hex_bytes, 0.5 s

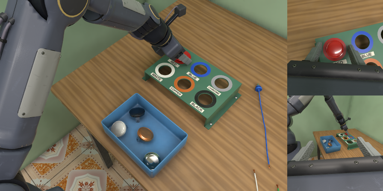R 116 363 -54, -31 9 95, 92 -21 32, 110. L 100 588 569, 53 81 25, 43 0 -90, 66. Camera 656, -3 82 57, 100 4 0

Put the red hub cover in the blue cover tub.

8008008008008008000008148007DF800800800A20
